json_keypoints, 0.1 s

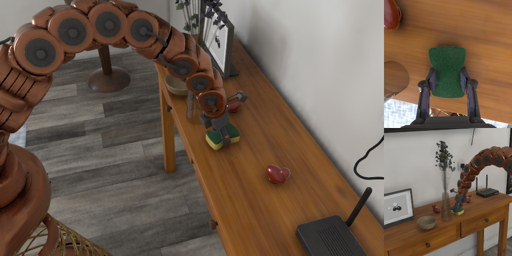R 558 -413 23, 26 -12 -96, -53 -85 -4, 44. Camera -174 -691 793, 64 34 -69, 47 -88 1
{"arm": {"points": [526.6, -398.9, 138.2, 575.2, -385.5, 24.6, 541.3, -440.2, 21.9]}}

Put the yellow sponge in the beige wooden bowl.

{"arm": {"points": [537.3, -423.4, 137.4, 586.2, -410.7, 24.3, 553.8, -463.0, 21.1]}}
